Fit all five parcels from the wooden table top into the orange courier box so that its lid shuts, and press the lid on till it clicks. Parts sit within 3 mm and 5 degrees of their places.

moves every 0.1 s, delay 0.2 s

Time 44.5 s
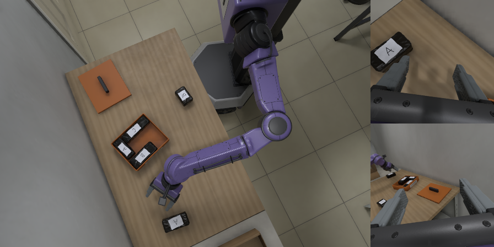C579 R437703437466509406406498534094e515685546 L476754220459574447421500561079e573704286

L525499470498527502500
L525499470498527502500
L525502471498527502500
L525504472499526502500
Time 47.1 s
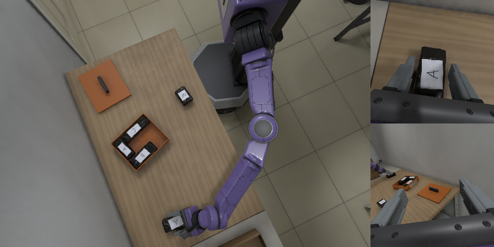C579 R436703437466509406406498534094e515685546 L489766200433571478468500595061e563705284

hold
hold
L500500500500500500493
hold
L500500500500500500493
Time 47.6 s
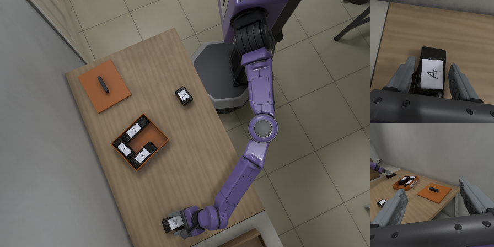C579 R436703437466509406406498534094e515685546 L489766200433571478468500595056e563705284

hold
L500500500500500500493
hold
L500497501
L500493501500500500504
L498485507500502500500
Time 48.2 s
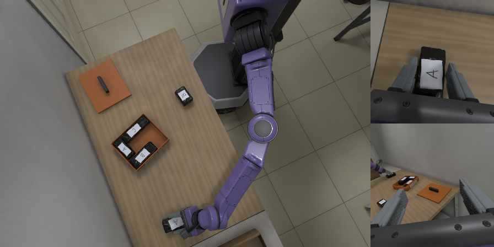C579 R436703437466509406406498534094e515685546 L488766200433571478468500595052e562705284

L495476518500506500500
L491468533500511500500
L487463548499517500500
L484463560499522501500
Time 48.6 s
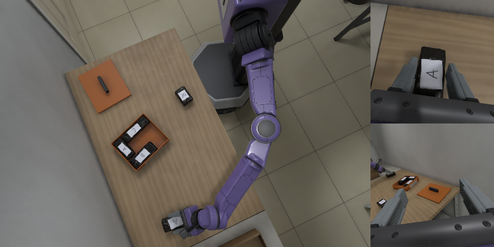C579 R436703437466509406406498534094e515685546 L487762203432571480471500596052e567706285

L483469568499525501500
L482479571500526500500
L481488573501526500500
L481495573501526500500
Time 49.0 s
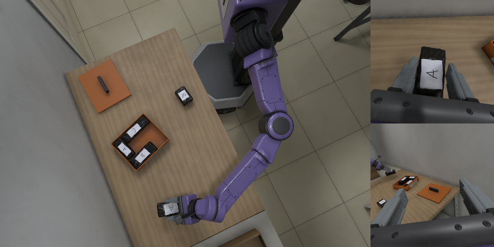C579 R436703437466509406406498534094e515685546 L483751221430571494493501600052e577709288

L481499574501527500500
L481500574501527500500
L482500574501527500500
L482500574501526500500
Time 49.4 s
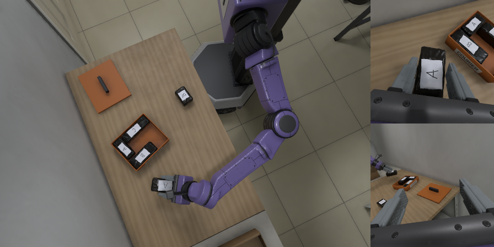C579 R436703437466509406406498534094e515685546 L477750243431571513520501598052e580710289

L483500574501526500500
L482500574501526500500
L483500573501527500500
L484502567500525500500
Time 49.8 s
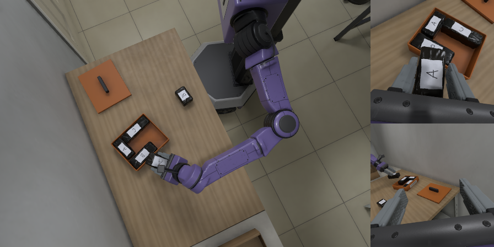C579 R436703437466509406406498534094e515685546 L472750265438571532546501589052e579710289

L488505556500521500500
L492507540500514501500
L496509523501508501500
L498509510
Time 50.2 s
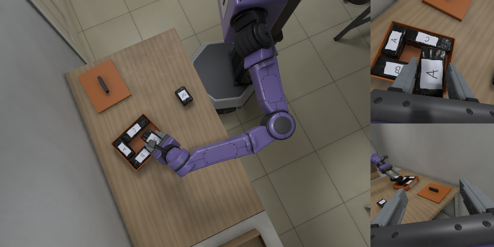C579 R436703437466509406406498534094e515685546 L467751285448572547567501574052e574708287

hold
hold
hold
hold
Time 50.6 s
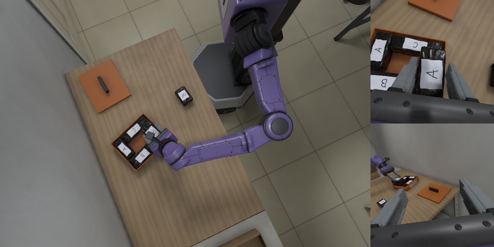C579 R436703437466509406406498534094e515685546 L466753289450571550571500571052e574708287

L501502501
L501504501500501499500
L501508501
L501511501
L501515500
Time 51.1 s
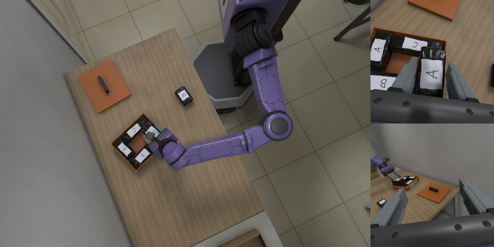C579 R436703437466509406406498534094e515685546 L466754290450571550571500571052e573707287

L501516500
L501516500
L501514500
L501511500
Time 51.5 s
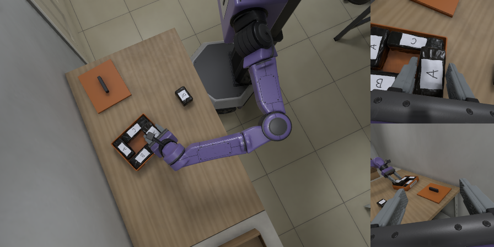C579 R436703437466509406406498534094e515685546 L466758290451571550571500570052e573707286

L501508500
hold
hold
hold
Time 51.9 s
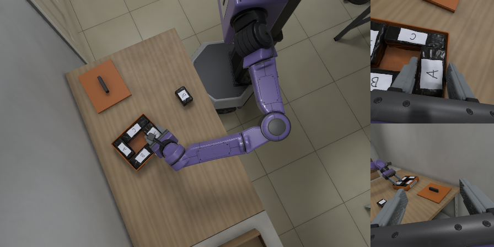C579 R436703437466509406406498534094e515685546 L466762290451571550571500570052e572708286

hold
L500500501500500500525
hold
hold
hold
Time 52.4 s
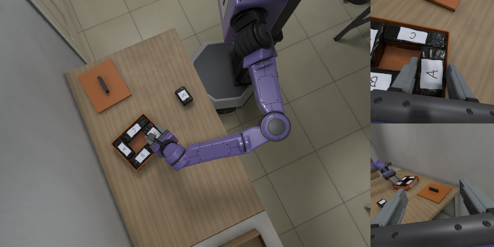C579 R436703437466509406406498534094e515685546 L466762290451571550571500570076e572708286

L500498500
L500494500
L504487504
L511481513500502501500
L521478525501503501500
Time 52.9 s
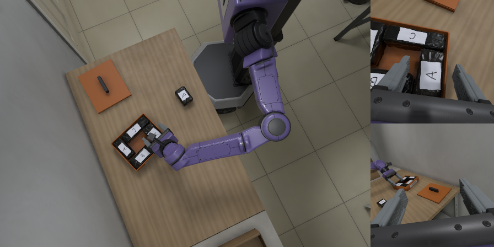C579 R436703437466509406406498534094e515685546 L466762290451571550571500570077e573708287

L530480537501505501500e535511514
L537485545501506501500e540512518
L541491550501506501500e542510521
L542496551502506501500
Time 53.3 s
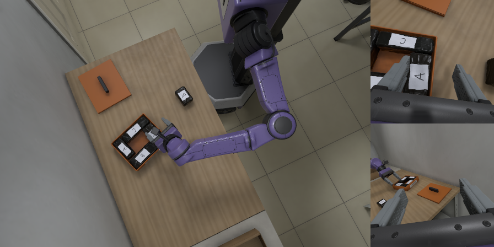C579 R436703437466509406406498534094e515685546 L473755297452570552573500568077e582711290

L543498552502507501500
L543501552502507501500
L543504553502507501500
L539506548502506501500
